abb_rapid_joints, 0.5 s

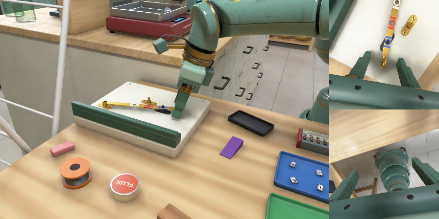R joints 113 6 -109 96 -97 86 -121, 411 23 261, 0 0 -100, 0 -100 0, 110. L joints -10 64 -1 101 74 -77 59, 375 517 47, 25 10 -96, 41 -91 1, 55. Torso joints 381. Camera 123 1000 350, 45 -74 -50, -85 -53 2
T_ROB_R: MoveAbsJ [113.5,6.5,-109.2,95.9,-97.4,85.5,-121.3], vmax, fine, tool0;
T_ROB_R: g_MoveTo 110.0;
T_ROB_L: MoveAbsJ [-10.3,63.5,-0.9,100.6,74.2,-77.4,58.6], vmax, fine, tool0;
T_ROB_L: g_MoveTo 54.7;
Set_torso [380.6];

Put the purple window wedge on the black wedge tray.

T_ROB_R: MoveAbsJ [113.5,6.5,-109.2,95.9,-97.4,85.6,-121.3], vmax, fine, tool0;
T_ROB_L: MoveAbsJ [-14.9,68.1,4.2,105.1,79.1,-81.1,67.2], vmax, fine, tool0;
